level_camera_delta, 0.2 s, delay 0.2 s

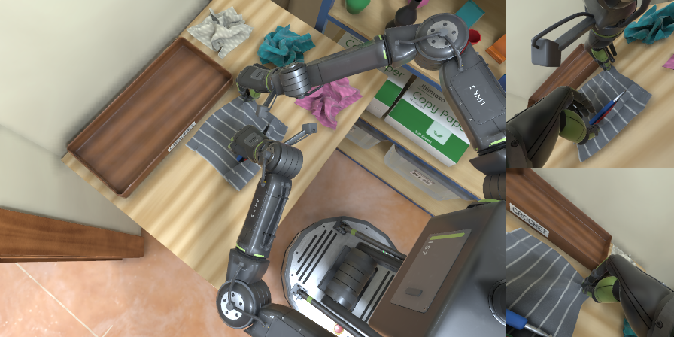R -6 894 442, -9 100 0, -80 -7 59, 0, tips 15 42 125, 22 49 125, 5 48 126, -13 47 122, -28 49 109. L 9 864 277, 0 100 -1, 66 -1 -75, 24, tips 15 -27 124, 21 -66 125, 4 -66 125, -13 -67 121, -28 -69 109. Base. Camera 933, 1 97 25, 100 -1 0

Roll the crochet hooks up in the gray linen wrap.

R500500500t501517494i498491496m500495497r500500500l501500500 L511503510501498500501t500500500i500500500m500501500r500500500l500500500 B500500500
